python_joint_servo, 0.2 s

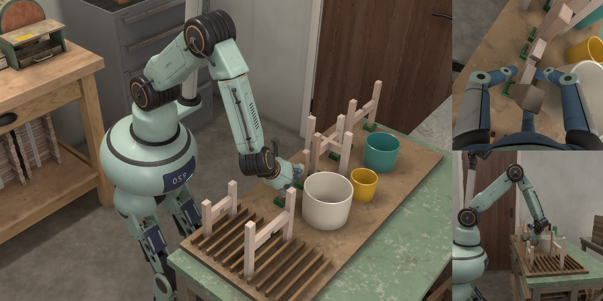R joints 6 31 116 62 53 -58, 414 129 98, -1 70 -72, 100 1 0, 29, tips 0 -28 146, 16 12 144, -16 11 144. Torso joints 282. Base. Camera 1064 -888 1118, -53 59 -61, 75 66 -1
arm.servo_j([0.106, 0.549, 2.032, 1.084, 0.921, -1.020])
arm.gripper.move(0.029)
arm.move_thumb(0.000, -0.028, 0.146)
arm.move_index(0.016, 0.012, 0.144)
arm.move_middle(-0.016, 0.011, 0.144)
torso.move(0.282)
base.move(0.000, 0.000, 0.000)

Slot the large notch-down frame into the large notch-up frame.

arm.gripper.move(0.037)
arm.move_thumb(0.000, -0.027, 0.147)
arm.move_index(0.023, 0.014, 0.147)
arm.move_middle(-0.023, 0.014, 0.146)
